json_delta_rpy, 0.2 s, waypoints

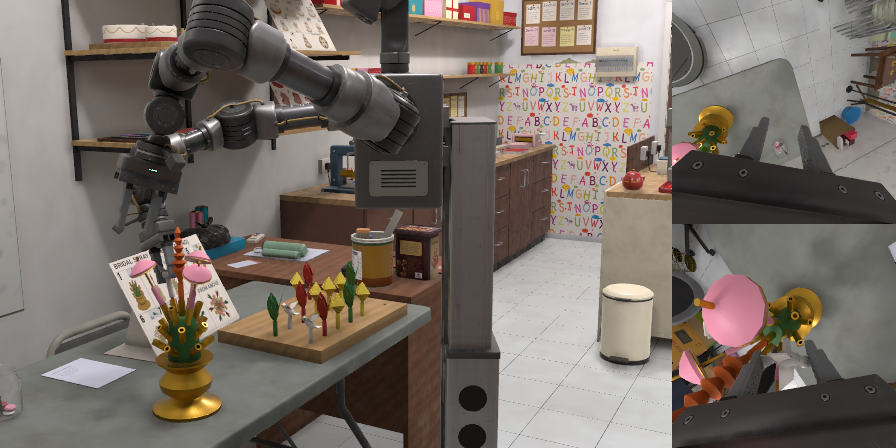R 579 0 308, -25 29 -92, 62 -69 -38, 57. L 534 344 496, 28 16 -95, 81 50 32, 41. Base. Camera 66 1759 769, 7 -98 -19, -100 -6 -2

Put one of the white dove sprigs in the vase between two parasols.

{"right": {"position": {"x": -2.3, "y": 1.9, "z": -5.2}, "grip": 0.43}, "left": {"position": {"x": 0.0, "y": 0.3, "z": -0.1}}}
